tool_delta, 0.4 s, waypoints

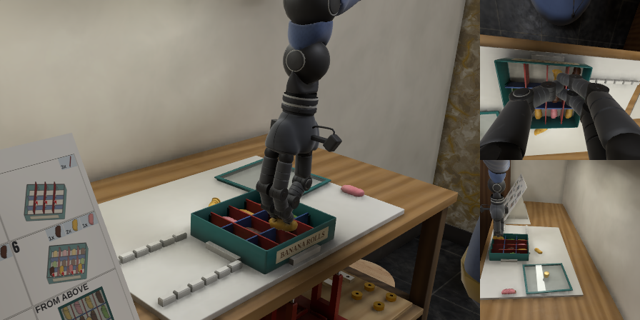R 100 433 948, -7 99 -7, -67 -10 -74, 0, tips 0 -5 175, 15 3 177, -15 2 178. Base. Camera 533, 2 34 94, 100 -5 0

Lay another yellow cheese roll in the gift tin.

R500497531500500501501t500511495i500492496m500490495
